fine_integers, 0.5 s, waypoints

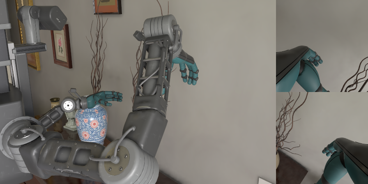R 460 -350 1502, 6 19 -98, 99 14 9, 96, tips 15 -12 123, 21 106 124, 4 106 125, -13 107 122. L 578 197 1288, 46 -88 -7, -88 -45 -13, 85, tips 15 3 124, 21 -97 125, 4 -97 126, -13 -98 122. Base. Camera -188 -1050 1775, 56 77 -30, 80 -59 -3
46024,-35046,150171,-19866,-23094,-2834,9600,1495,-1204,12306,2111,10565,12424,395,10633,12532,-1254,10668,12163,57826,19716,128758,15767,-11076,15993,8550,1487,332,12439,2120,-9710,12547,440,-9726,12557,-1259,-9770,12171,0,0,0

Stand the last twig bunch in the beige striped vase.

46020,-35042,150184,-19868,-23096,-2825,9600,1492,-1200,12307,2112,10562,12425,393,10631,12533,-1256,10666,12164,57116,27930,131324,19748,-6443,19827,8511,1493,324,12442,2112,-9643,12544,445,-9742,12557,-1255,-9786,12169,-1,18,1
